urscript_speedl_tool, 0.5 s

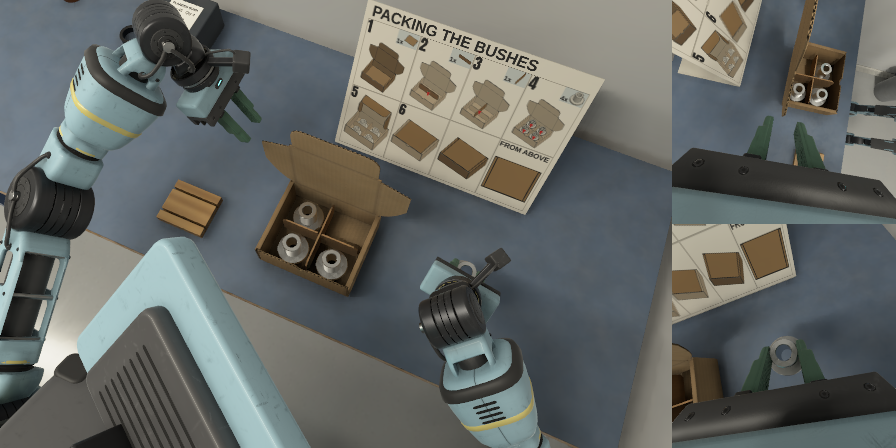R 220 869 229, 32 80 51, 85 0 -53, 34. L -150 766 455, 43 88 -18, -40 1 -92, 30. Base. Camera 990, 0 94 34, 100 0 0

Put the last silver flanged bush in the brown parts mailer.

speedl(in_tool([-0.013, -0.234, -0.014, 0.12, 0.01, -0.16]), a=5) # right
rq_move(255) # right
speedl(in_tool([0.000, 0.000, 0.000, 0.00, 0.00, 0.00]), a=5) # left
rq_move(185) # left
set_base([0.000, 0.000, 0.000])
